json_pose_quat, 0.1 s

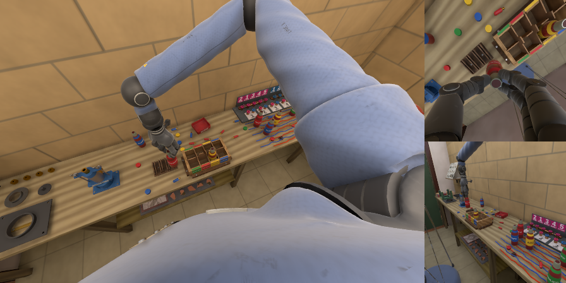R 534 96 1072, 0 0 -100, -57 -82 1, 13, tips 0 -20 176, 15 15 178, -15 16 178. Base. Head -15 57. Camera 126 -21 1728, 52 -14 -84, -26 -97 0
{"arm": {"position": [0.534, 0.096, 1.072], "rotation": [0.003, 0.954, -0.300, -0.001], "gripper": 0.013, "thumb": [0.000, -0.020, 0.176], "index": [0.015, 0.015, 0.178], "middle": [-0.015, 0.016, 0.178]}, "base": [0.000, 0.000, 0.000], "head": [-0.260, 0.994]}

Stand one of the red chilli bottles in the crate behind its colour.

{"arm": {"position": [0.534, 0.042, 1.082], "rotation": [0.006, 0.950, -0.313, -0.001], "gripper": 0.000, "thumb": [0.000, -0.003, 0.168], "index": [0.015, -0.001, 0.172], "middle": [-0.015, 0.002, 0.172]}}
